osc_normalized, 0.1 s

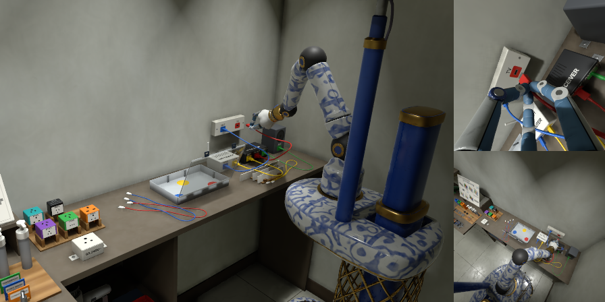R 666 -136 979, 84 -1 -54, -54 3 -84, 1, tips 0 -7 145, 8 4 147, -9 3 147. Base. Camera -652 1164 1556, 70 -61 -36, -64 -77 5

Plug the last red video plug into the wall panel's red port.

[0.058, 0.017, -0.025, -0.002, 0.003, 0.006, 1.00, 0.000, 0.000, 0.000, 0.000, 0.000, 0.000, 0.000, 0.000, 0.000, 0.000, 0.000, 0.000]
